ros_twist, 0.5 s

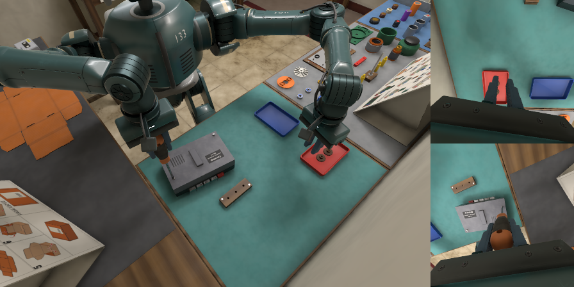R 414 -101 211, 1 0 -100, 14 -99 0, 31. L 511 285 111, 0 0 -100, -100 -9 0, 18. Base. Camera 756 -77 676, -53 18 -83, 39 92 -5

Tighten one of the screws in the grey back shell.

right_twist: {linear: {x: -0.001, y: 0.002, z: 0.000}, angular: {x: -0.01, y: 0.01, z: -0.68}}
right_gripper: {position: 0.001}
left_twist: {linear: {x: 0.000, y: 0.000, z: 0.000}, angular: {x: 0.00, y: 0.00, z: 0.00}}
left_gripper: {position: 0.018}
cmd_vel: {linear: {x: 0.000, y: 0.000}, angular: {z: 0.000}}
